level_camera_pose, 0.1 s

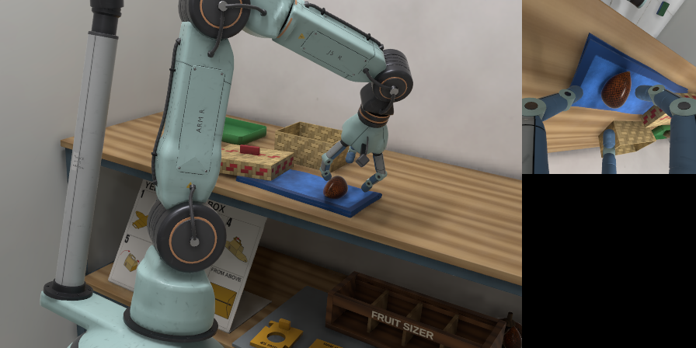R 199 465 1298, -18 90 40, -75 -39 53, 77, tips 0 -46 146, 40 23 146, -41 24 146. Base. Camera 536, 1 34 94, 100 -4 0
R550616575482590540425461553077t500500500i500500500m500500500 B500500500

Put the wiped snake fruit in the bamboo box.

R550616575482589541425460553077t500499500
